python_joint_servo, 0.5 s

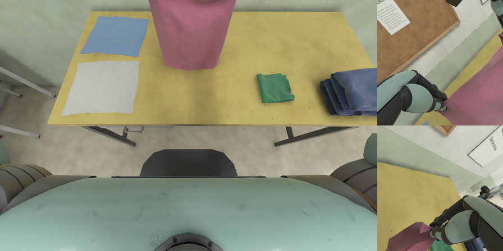R joints 130 39 -108 74 133 -114 148, 589 -130 1128, 0 0 -100, 53 -85 0, 0, tips 14 35 104, 19 44 106, 3 36 102. L joints 101 67 -74 102 92 -58 69, 590 109 1128, 15 -27 -95, -93 29 -23, 0, tips 8 -41 104, 19 -40 105, 3 -46 107. Torso joints 230. Base. Head 0 63. Camera 125 1 1326, 32 0 -95, 0 -100 0
right.servo_j([2.267, 0.678, -1.889, 1.292, 2.325, -1.989, 2.583])
right.gripper.move(0.000)
right.move_thumb(0.014, 0.035, 0.104)
right.move_index(0.019, 0.044, 0.106)
right.move_middle(0.003, 0.036, 0.102)
left.servo_j([1.768, 1.168, -1.283, 1.777, 1.612, -1.008, 1.199])
left.gripper.move(0.000)
left.move_thumb(0.008, -0.041, 0.104)
left.move_index(0.019, -0.040, 0.105)
left.move_middle(0.003, -0.046, 0.107)
torso.move(0.230)
base.move(0.000, 0.000, 0.000)
head.move(-0.001, 1.100)

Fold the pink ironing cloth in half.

right.servo_j([2.166, 0.568, -1.849, 0.971, 2.251, -1.979, 2.391])
right.move_thumb(0.017, 0.068, 0.084)
right.move_index(0.015, 0.019, 0.092)
right.move_middle(0.004, 0.031, 0.098)
left.servo_j([1.748, 1.042, -1.270, 1.530, 1.663, -0.980, 1.022])
left.move_thumb(0.019, -0.075, 0.083)
left.move_index(0.014, -0.018, 0.092)
left.move_middle(0.004, -0.030, 0.098)
head.move(-0.002, 1.099)
